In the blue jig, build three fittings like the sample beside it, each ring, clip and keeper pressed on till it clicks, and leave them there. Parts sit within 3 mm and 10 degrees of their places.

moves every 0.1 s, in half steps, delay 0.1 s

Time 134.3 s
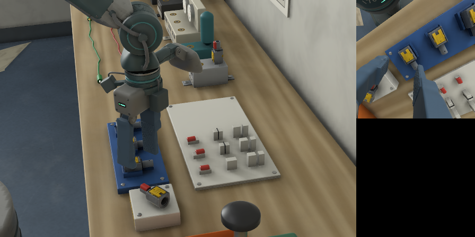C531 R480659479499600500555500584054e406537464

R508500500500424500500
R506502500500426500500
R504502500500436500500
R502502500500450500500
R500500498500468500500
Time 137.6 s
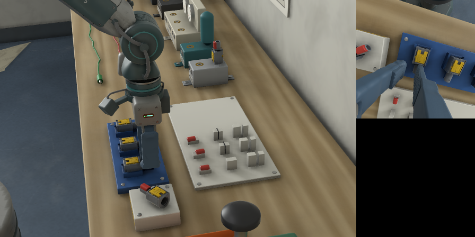C531 R480663479498600499483500599021e409538465

R502490500
R500484500
R502478502502500496500
R524474511506502490500
R550472521508502482500
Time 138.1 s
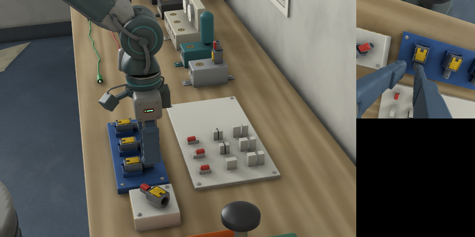C531 R481660479500600500483500599021e407538464

R575478532511502474500
R585488538511502470500
R591496540513502468500
R593498540513502468500
R593498540513500468500
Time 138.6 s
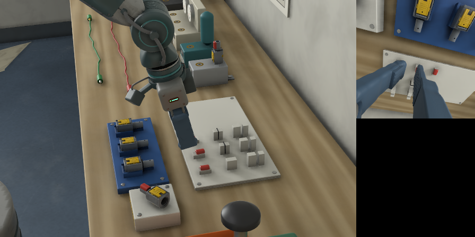C531 R501657488523597509485494599021e410539465

R589500538511500470500
R573506532509500474500
R554514523506500478500
R530516513506500484500
R512516506504500490500
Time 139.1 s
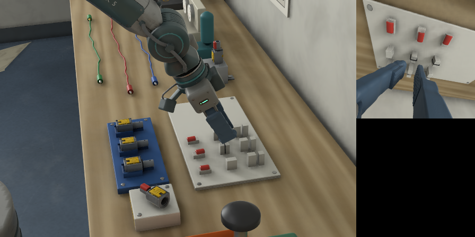C531 R520660496543589516483490598021e420543468

hold
hold
hold
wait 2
R498508500
R498518500
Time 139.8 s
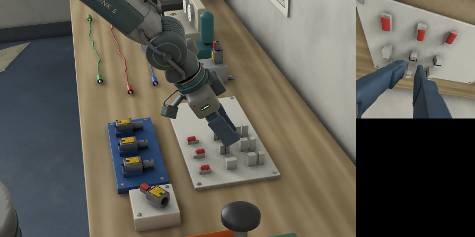C531 R521661496545588517483490598021e420543468

R498522498
R498516498
R496510498
R498504498
hold
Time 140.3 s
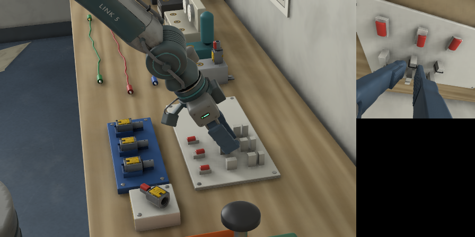C531 R521665496545588517483490598021e423544469

hold
hold
R498496498500498498493
hold
R498498498500500500500
R498498500
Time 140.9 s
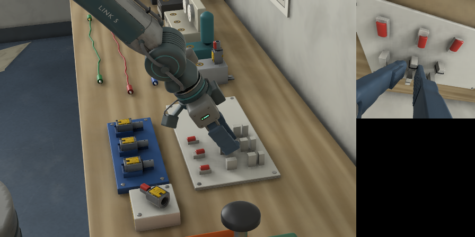C531 R521666496546587518482490598017e423544469

hold
R498498500500500500497
hold
hold
R498490500
R498482500
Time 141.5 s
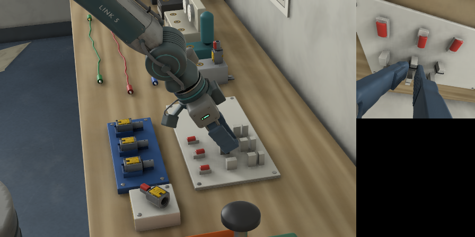C531 R521666496545588517482490598016e423544469

R498472500
R494466500
R474462501
R448462503500500502500
R420474504500500504500
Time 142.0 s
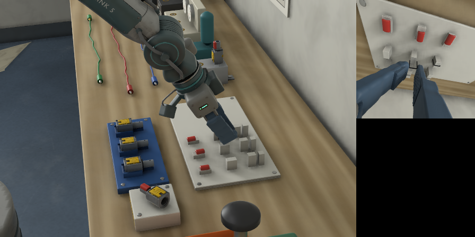C531 R519659496545588517482490598016e418542468

R408486506500500504500
R402496510498500504500
R400498510498500506500
R400498510500500506500
R402498508500500506500
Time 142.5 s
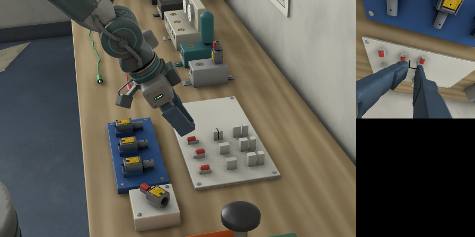C531 R494656499542589516483490598016e397535465

R416502506
R436504505500500504500
R460508503500500504500
R476508501
hold
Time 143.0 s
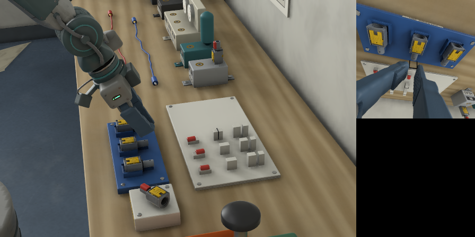C531 R478657500540590516483490598016e388534463

hold
R498498500
hold
hold
R498504498
R496510498502500502500
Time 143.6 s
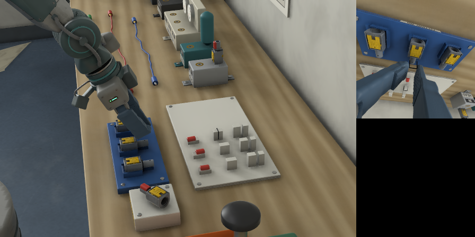C531 R477658500539591516483490598016e388534463

R496512498
R496510498
hold
hold
hold
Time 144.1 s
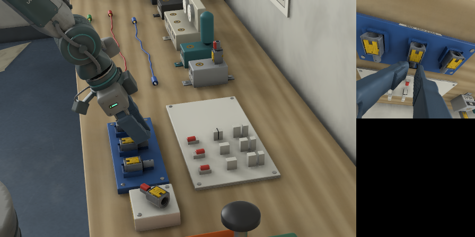C531 R476661500538591517483489598016e390534463

R500500500
R500502500
R498502500
R498500500
R498500500
hold
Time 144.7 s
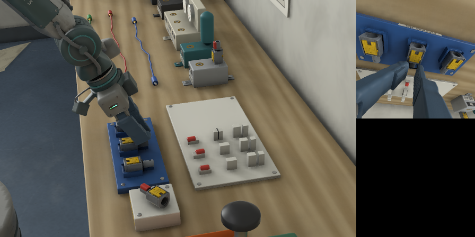C531 R476661500538591517483489598016e391534464

hold
R498498500500500500505
hold
hold
hold
R498496498
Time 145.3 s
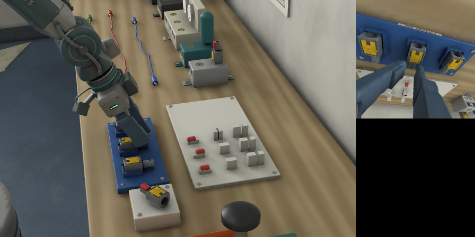C531 R477662500538591517483489598021e391534464

R502492500
R506488502500500502500
R506488500496500512500
R502492494490500522500
R502496492487500530500
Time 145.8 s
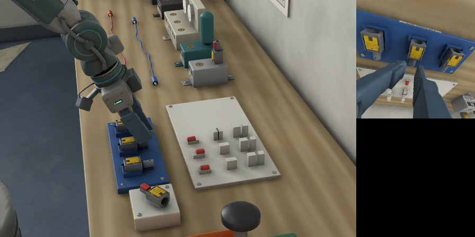C531 R478660500534593515484490598021e391534464

R502498492487500532500
R504498492487498532500
R504498490487498530500
R502498492489498524500
R500498494492498518500
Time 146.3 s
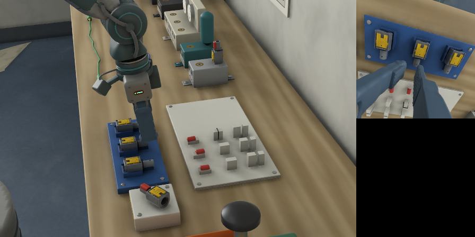C531 R479660498507600504485497599021e403537468

R498498496494498512500
R500498496496500508500
R500498498498500504500
R500498498
hold
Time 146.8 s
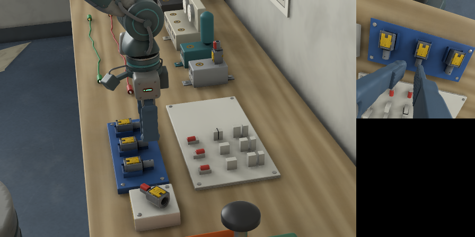C531 R479660498499600500484500599021e408539470

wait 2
R490504500500498500500
R484510500
R482510500
R486508498
R490504498
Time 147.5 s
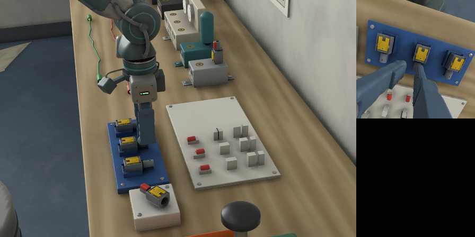C531 R477662498499600500483500599021e408539470

R494504498
R498510498
R498516498
R498524498
R498528498
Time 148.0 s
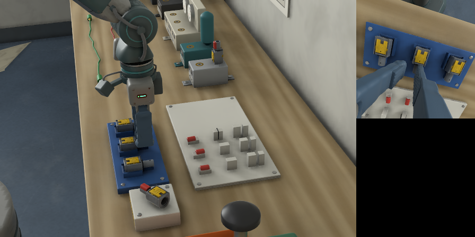C531 R476663497499600500483500599021e408538470

R498530498
hold
hold
R498514498
R498500500
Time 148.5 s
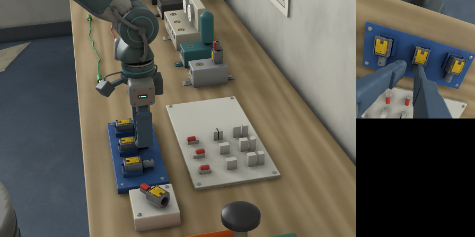C531 R476663497498600500483499599021e409539470

R500494500
R502490500
R500484498
R504478500500500496500
R534472509504500486500
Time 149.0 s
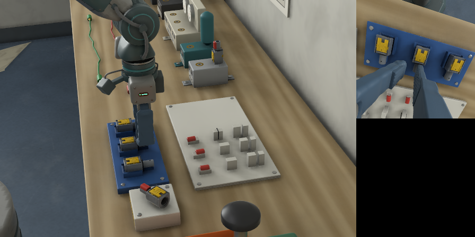C531 R477662497499600500483500599021e408538470

R572470522511502474500
R601480530515504466500
R615490534515502464500
R621496535515502462500
R617498534515502460500
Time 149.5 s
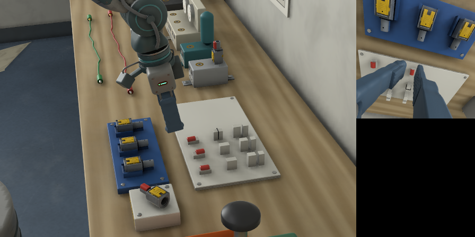C531 R498657504522597509484495599021e412540471

R597504528513500466500
R572512522511500472500
R542518511506500480500
R518518504504500486500
R506508502
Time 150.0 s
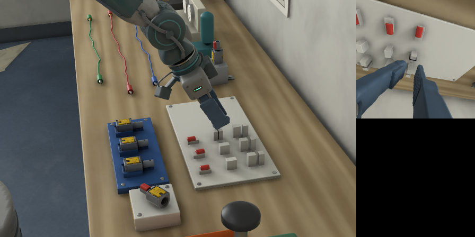C531 R517660510543589516483490598021e419543473

R500502500
hold
R498498498
hold
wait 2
R496508500
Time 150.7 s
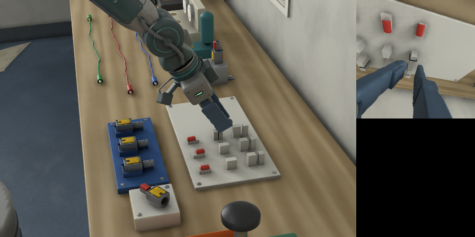C531 R518661510545587517482490598021e420544474

R496518500
R496522500
R498516498
R498508498
R498502496
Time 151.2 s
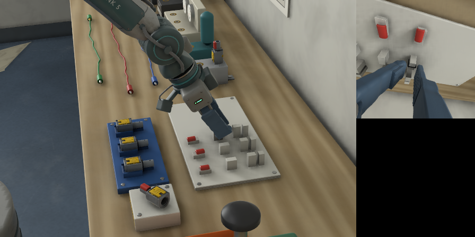C531 R518665510545587517482490598021e422545474

hold
hold
hold
R500498498500500500493
hold
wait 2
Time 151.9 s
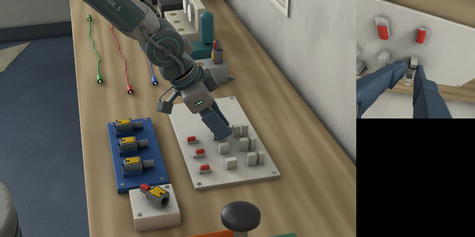C531 R518666509545587517482490598021e422545474

hold
hold
R498496500500500500497
hold
hold
R498490500
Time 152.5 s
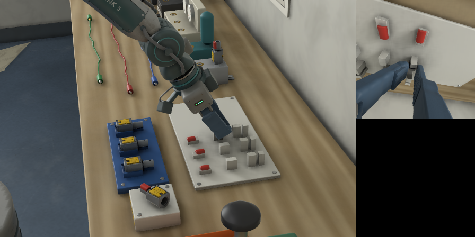C531 R518666509545588517483490598016e422545474

R498482500
R498472500
R494464500
R472460503500500502500
R444462509
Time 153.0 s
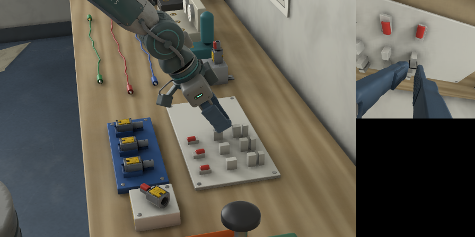C531 R518661510545587517482490598016e420543474

R418474514500500504500
R406488518500500504500
R400496520500500504500
R398498520500500504500
R398498520498502506500
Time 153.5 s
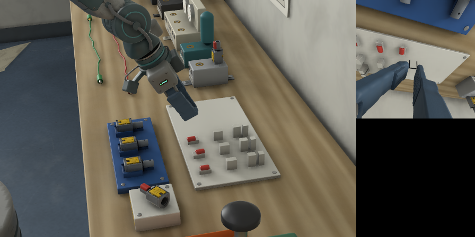C531 R499656514543589517483490598016e405538471

R400500518498502506500
R416502516500500506500
R434504513
R460508507
R476510503500500502500
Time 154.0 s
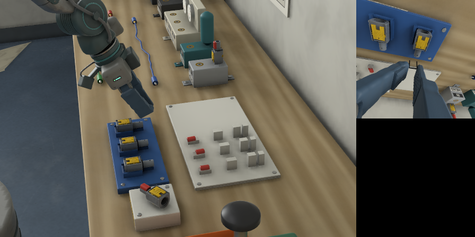C531 R476656518540590516484490598016e392535468

R488506502
hold
hold
hold
hold
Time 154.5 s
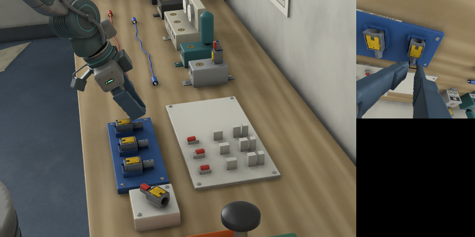C531 R473658519540591516484490598016e391535468

R498504498504500502500
R496510498506500504500
R496512498
R496510498
hold
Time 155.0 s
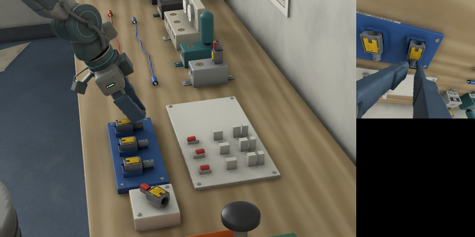C531 R473660519538591518484487598016e392535468

hold
hold
R498498500
R498500500
hold
R498500498
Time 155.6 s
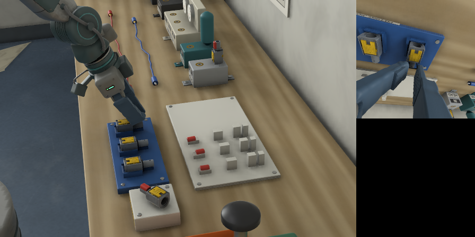C531 R473661519538591518484487598016e393535469

hold
hold
hold
R498498500500500500505
hold
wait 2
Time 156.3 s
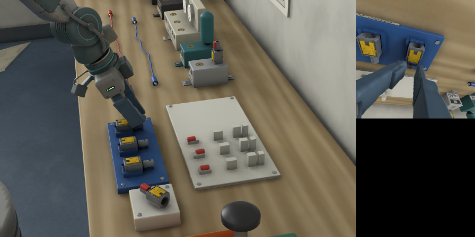C531 R473661519538591518484487598021e393535469

R498496498
R502492500
R506488500
R508490498496500510500
R504492494490500522500
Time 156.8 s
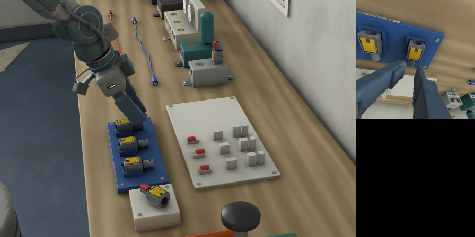C531 R474660519537591518484487598021e393535469

R502496492487498530500
R502498492485498532500
R502500490485498532500
R502498492485496530500
R500498492487496524500
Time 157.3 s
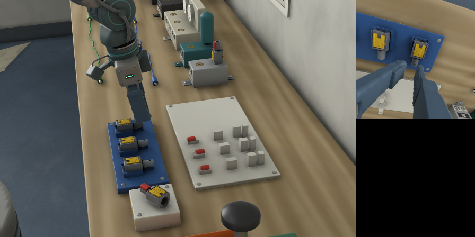C531 R475660517510599506485496599021e404538474

R500498492492498518500
R500498494494498512500
R500498496496498508500
hold
hold
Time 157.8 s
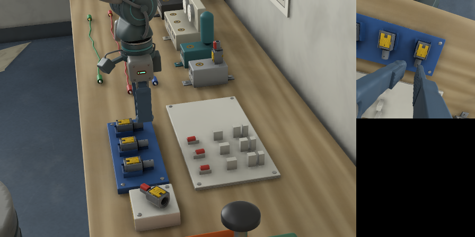C531 R475660516499600500483500599021e409540477

hold
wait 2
R492504496500502500500
R486510496
R484510496498502500500
R486508498
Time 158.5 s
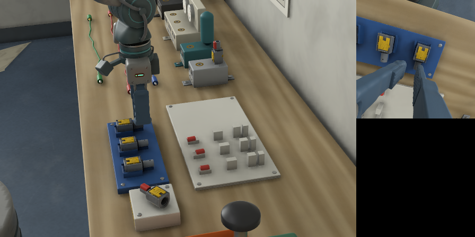C531 R474662516499600500484500599021e409540477

R490504498
R494504498
R498508498
R498516498
R498522498
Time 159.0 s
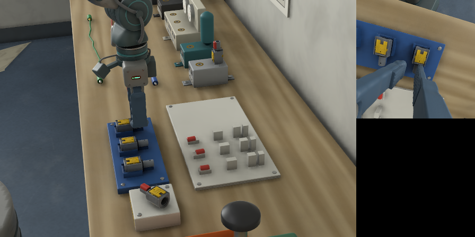C531 R472663516499600499484500599021e409540477

R498528498
R498530498
hold
hold
R498512498
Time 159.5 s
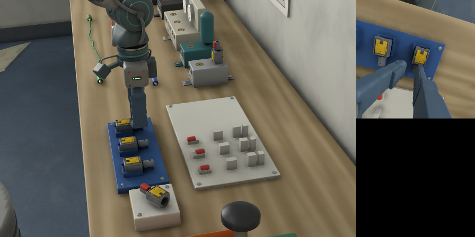C531 R472663516498600500484500599021e410540478

R500498498
R500494498500500498500
R502490498
R500484498
R502478494
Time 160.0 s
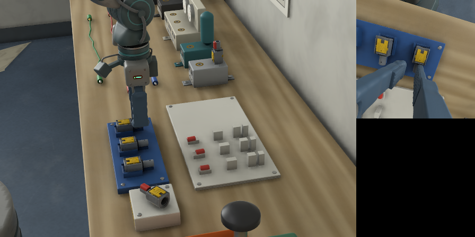C531 R473662516498600499484500599021e409540477

R523478472
R549480445
R570486425
R576494418
R578498416500498500500
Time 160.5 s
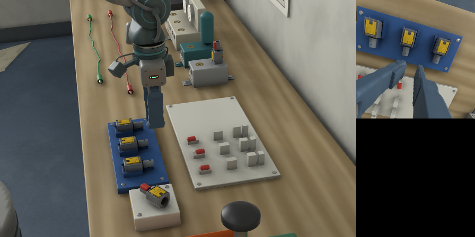C531 R484658505499600500484500599021e411540474

R580498414
R580500414
R576504418498500498500
R561516433
R543524453498498498500
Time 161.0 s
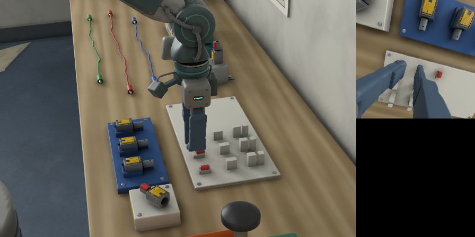C531 R504659484498600501483499599021e423545468

R523526474
R508520488
R500512498
hold
hold
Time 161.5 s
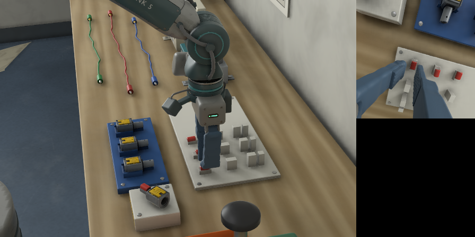C531 R508664479499600500482500598021e430548467

hold
hold
R500508500
R500516502
R498524502
R498522500
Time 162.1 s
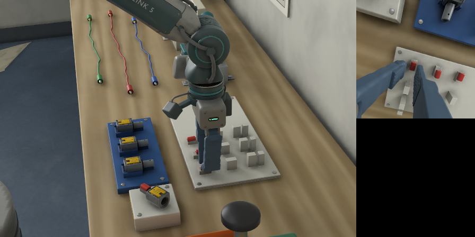C531 R508667480499600500483500598021e431548467

R498516498
R500506498
R498500496
R498500494
R500500494500500500488
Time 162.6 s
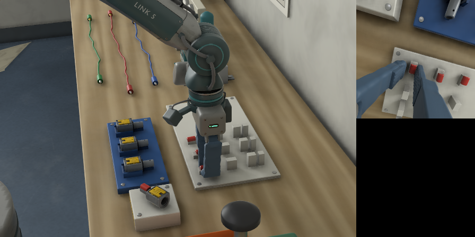C531 R508670479499600500482500598021e432549467

hold
hold
hold
hold
hold
R500500496500500500497
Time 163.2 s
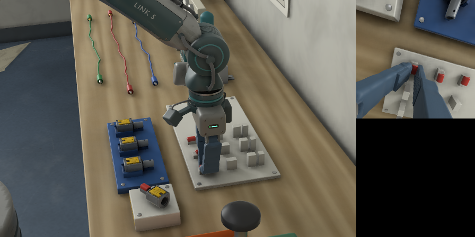C531 R508670479499600500482500598010e432550467

hold
hold
R498498498
R498494500
R498486500
R496476500
